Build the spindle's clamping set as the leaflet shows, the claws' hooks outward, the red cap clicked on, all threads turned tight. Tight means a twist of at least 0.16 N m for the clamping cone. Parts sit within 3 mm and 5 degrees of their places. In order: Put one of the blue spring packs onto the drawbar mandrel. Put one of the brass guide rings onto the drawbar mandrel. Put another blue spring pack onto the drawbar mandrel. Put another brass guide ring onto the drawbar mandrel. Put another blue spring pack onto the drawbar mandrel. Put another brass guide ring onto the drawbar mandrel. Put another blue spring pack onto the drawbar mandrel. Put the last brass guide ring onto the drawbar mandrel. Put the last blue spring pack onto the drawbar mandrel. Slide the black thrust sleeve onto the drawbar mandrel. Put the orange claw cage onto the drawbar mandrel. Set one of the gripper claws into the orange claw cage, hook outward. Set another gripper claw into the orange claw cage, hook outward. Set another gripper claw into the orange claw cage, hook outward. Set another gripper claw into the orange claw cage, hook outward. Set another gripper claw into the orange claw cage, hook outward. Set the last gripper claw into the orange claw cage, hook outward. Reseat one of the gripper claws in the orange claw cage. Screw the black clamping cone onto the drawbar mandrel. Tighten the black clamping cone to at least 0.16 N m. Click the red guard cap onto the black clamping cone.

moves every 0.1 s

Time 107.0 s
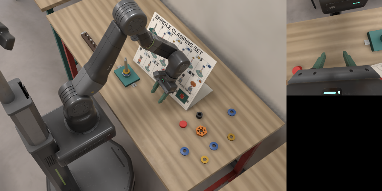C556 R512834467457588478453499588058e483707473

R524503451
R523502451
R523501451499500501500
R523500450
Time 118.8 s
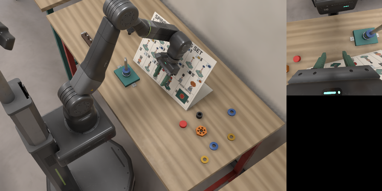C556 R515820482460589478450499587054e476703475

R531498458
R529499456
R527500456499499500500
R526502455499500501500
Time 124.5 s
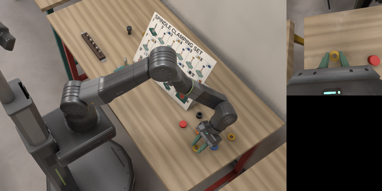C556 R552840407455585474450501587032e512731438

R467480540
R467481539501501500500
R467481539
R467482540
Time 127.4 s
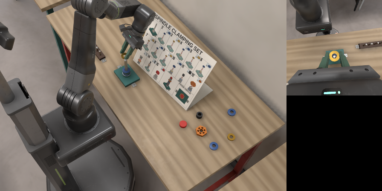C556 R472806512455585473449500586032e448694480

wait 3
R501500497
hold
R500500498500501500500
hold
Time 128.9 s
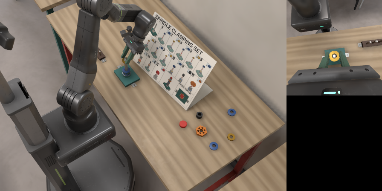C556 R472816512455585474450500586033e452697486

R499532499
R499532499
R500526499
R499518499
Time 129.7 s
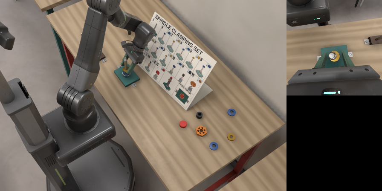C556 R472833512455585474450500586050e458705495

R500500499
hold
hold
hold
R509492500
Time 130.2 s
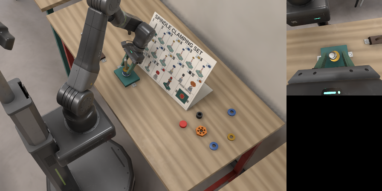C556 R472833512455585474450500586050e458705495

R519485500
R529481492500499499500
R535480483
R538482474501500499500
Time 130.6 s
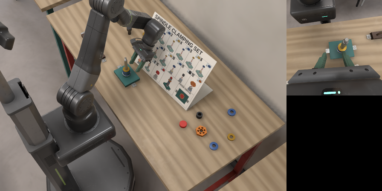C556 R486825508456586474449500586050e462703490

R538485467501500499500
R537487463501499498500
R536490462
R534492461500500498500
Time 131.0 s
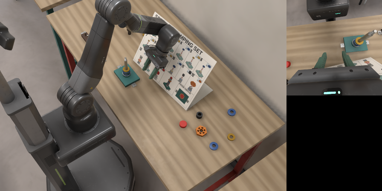C556 R502820492458587475449499586050e468701480

R534494460
R533496459500500499500
R533497459500500499507
R533498459
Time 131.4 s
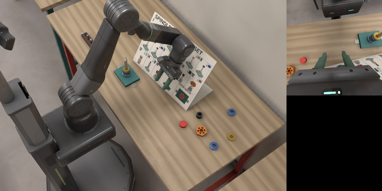C556 R517818474459588476449500586050e475702472

R533500459500500499500
R533502459
R533503459500501499500
R533504460
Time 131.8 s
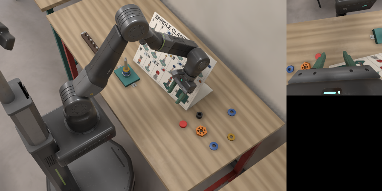C556 R531819457459588477450499587057e485706464

R533505461
R534506462499500500500
R534508461
R534510462499500501500
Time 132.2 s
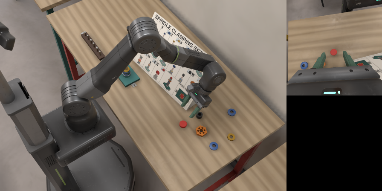C556 R546822440458588477451500587057e496713457

R534511463
R534512464
R534513464499500501500
R533515464
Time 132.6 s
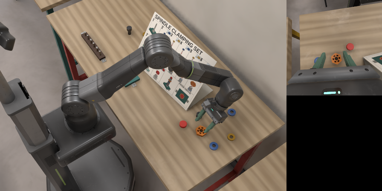C556 R562828424456587476451499587057e508726449

R532516466499499501500
R527515471
R521513477499499500500
R513510483
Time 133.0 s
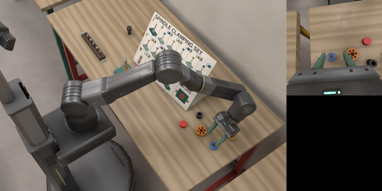C556 R573835412455586475450499586057e518740442

R508507489
R503503494499500500500
hold
hold
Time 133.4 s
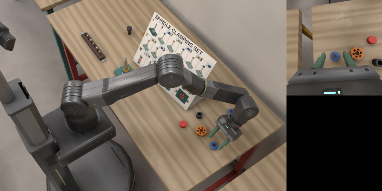C556 R575836409455586474450500586057e520744441

hold
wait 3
R498499502
hold
hold
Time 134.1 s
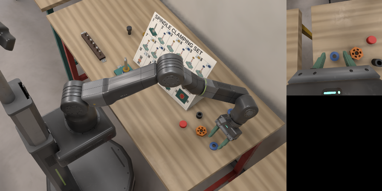C556 R575836410455586474450500586057e520744441

hold
R498507500
R498515500
R499520500
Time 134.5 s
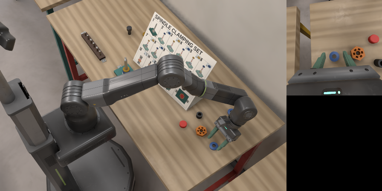C556 R574841410455586474450500586057e521746441

R499519500
R498514500
R498509500
hold
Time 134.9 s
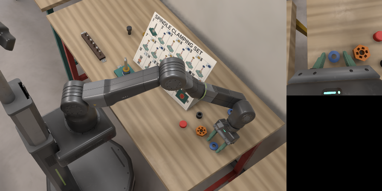C556 R574846410455586474450500586057e522749441

R499500501
hold
hold
R499499500
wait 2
R499499500500500500476
hold
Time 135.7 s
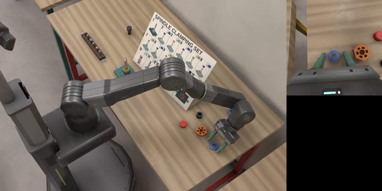C556 R575847410455586474450500586056e523750441

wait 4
R498499500500500500493
hold
hold
hold
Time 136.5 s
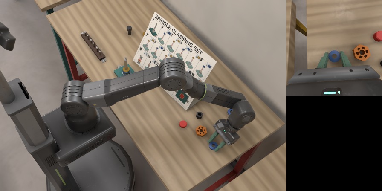C556 R574847410455586474450500586039e523750441

R490493505
R480487511500500499500
R470482519
R464482525501501499500
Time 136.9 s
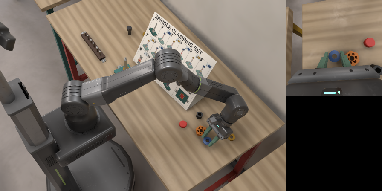C556 R565841416456586474450500586039e518740443

R461483530
R460485532
R460486533501500499500
R461486534
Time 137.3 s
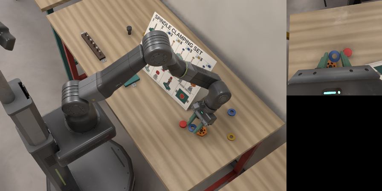C556 R548835429457587475450500587039e507724451

R461486534501500499500
R462487534
R462486534501500499500
R463486535
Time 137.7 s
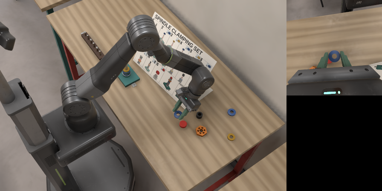C556 R532830444459588476450500587039e495712458

R463485535
R463485535501499500500
R464484535
R464484536500499500500
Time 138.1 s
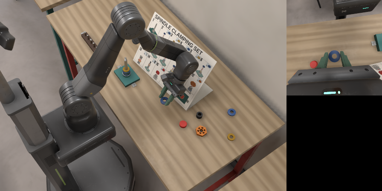C556 R517824460460588476449500586039e481704465

R465483536
R466483536
R466483536
R466482536500500501500
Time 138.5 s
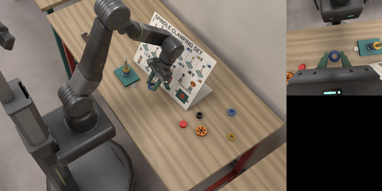C556 R502817476460588475448501586039e468697470

R466482537
R467483537500500501500
R467483537500500502500
R467484538500501502500
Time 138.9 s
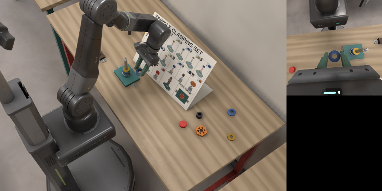C556 R488809492459587474448500585039e456693473

R467486539499501502500
R468488537499501502500
R473492533500501502500
R478496527500502502500
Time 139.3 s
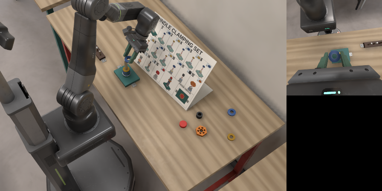C556 R475805507456586474449500586039e449692476

R484500519
R489502512
R495501506
hold
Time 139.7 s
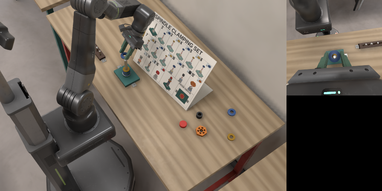C556 R471806512455586474450500587039e448693479

hold
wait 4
R500500498
hold
hold
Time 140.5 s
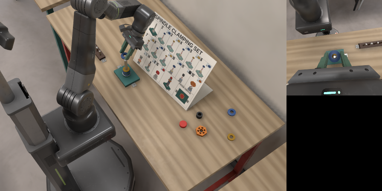C556 R472806511455586474450500587039e448693479

R500499499
hold
R500500499
R501506500
R501511500
R501513500
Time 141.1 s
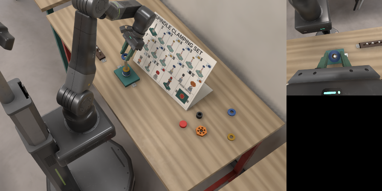C556 R472809512455586474450500587039e449694481

R500514499
R499515499
R499517499
R499523499
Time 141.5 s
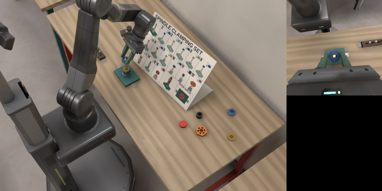C556 R472815512455586474450500587039e452697485

R499530499
R500530499
R500525499
R499517499
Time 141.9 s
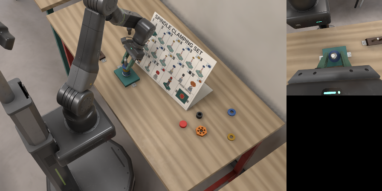C556 R472828512455585474450500587039e456702492

R499511499500500500515
R499505499
R500502499
hold
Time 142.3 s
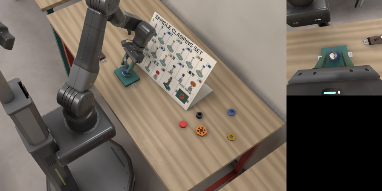C556 R472831512455585474450500587054e458704494

hold
hold
R504489504
R509477509501499499500
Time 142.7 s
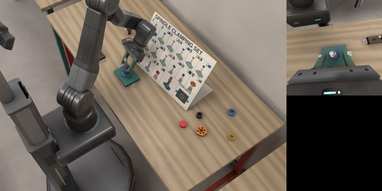C556 R473828513455586474450500586054e457703494

R513467515
R516462521501499498500
R515462528502498497500
R511465534503498495500
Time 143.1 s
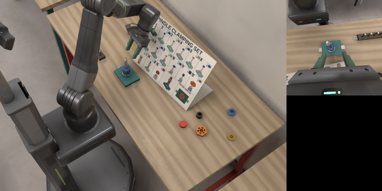C556 R480813524459588475448500585054e454700490

R505471540504500494500
R499478545504502494500
R494485549504505494500
R490491551504507494500
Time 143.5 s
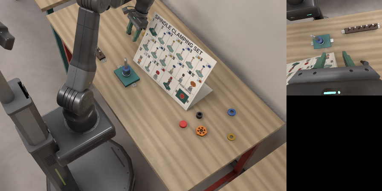C556 R479804544467593482452500588054e450700492

R489496552503510494500
R491499552503512495500
R496504552503514495500
R501508551502515496500
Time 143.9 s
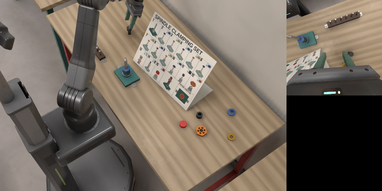C556 R477805567472596490469501595054e448705502

R508514548502516497500
R515520542502515498500
R523526534501514498500
R529532526501512499500
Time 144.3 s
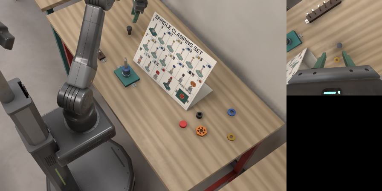C556 R484814585474596497490501599054e452717514

R532537517501509499500
R531539508501507499500
R524536500500505500500
R517531496500503500500
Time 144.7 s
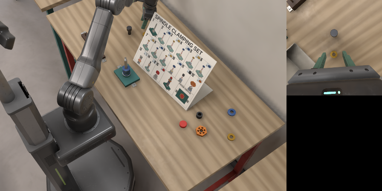C556 R496830589473596499499501600054e461730522

R510523494
R505515494
R502507496
hold
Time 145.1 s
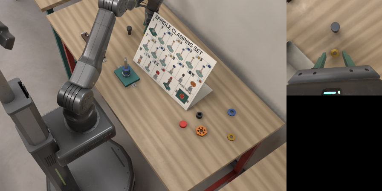C556 R498836587474596499499500600054e463734523

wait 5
R500498498
hold
hold
hold
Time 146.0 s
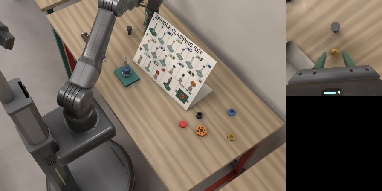C556 R498836587474597499499500600054e463734523

R499508499
R500517499501500500500
R500521499
R500520499
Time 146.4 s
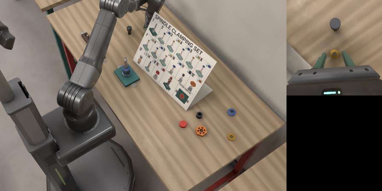C556 R498843587474596500499500600054e464736524

R499516499
R500510499
R500504499
hold
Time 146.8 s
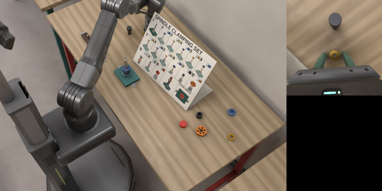C556 R498848587474597500499500600054e465739526

hold
hold
hold
R500499499500500500475
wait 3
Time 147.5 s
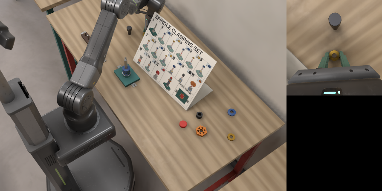C556 R498848587474597500499500600034e465739526

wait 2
R499499498500500500494
hold
R500499499
hold
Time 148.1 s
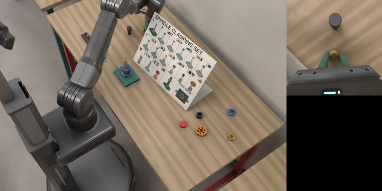C556 R498848587474597500499500600034e465739526

hold
R494489499
R487478499500501499500
R478468497
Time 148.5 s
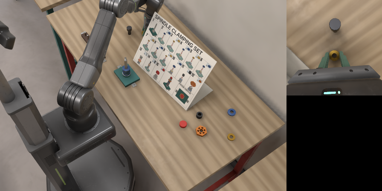C556 R496843587474597500500500600034e463736525

R471464494500501499500
R469465488500501499500
R469470480500501498500
R472475471500502498500
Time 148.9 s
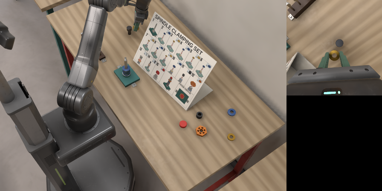C556 R483829583477597501502500600034e453721517

R475478463500502498500
R482481456500501498500
R487482452
R493482451
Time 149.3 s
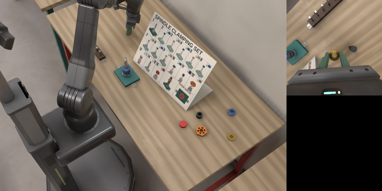C556 R474821565479598502504499600034e446706503

R498481451
R502481451
R504481451499499501500
R505481451499498502500
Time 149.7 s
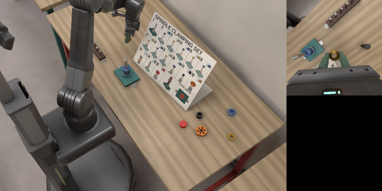C556 R474813544479598501503499600034e444696487

R505481451500498502500
R503484451500498502500
R500488452499499502500
R495494459499499502500
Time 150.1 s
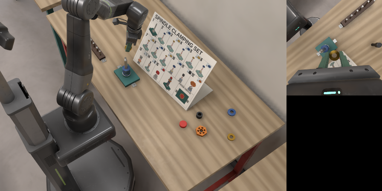C556 R475807523476597501501499600034e441689472

R492500467
R491503478500499501500
R492503486
R496501493
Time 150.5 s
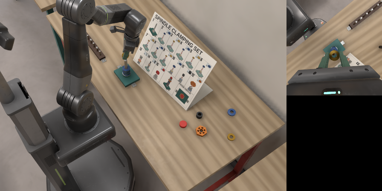C556 R472808513474597501500499600034e438687466

hold
hold
R500500500
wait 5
R499500500
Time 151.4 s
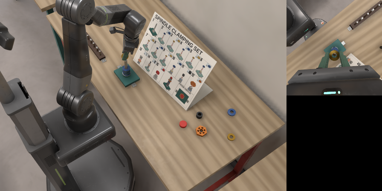C556 R472808513474597500500499600034e438687465

hold
R500500500
hold
hold
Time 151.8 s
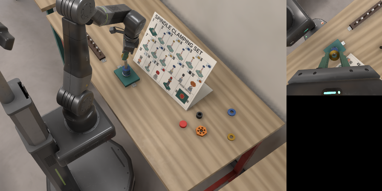C556 R472808513474597500500499600034e438687466

R501506499
R502512499499500500500
R501515499
R500516499
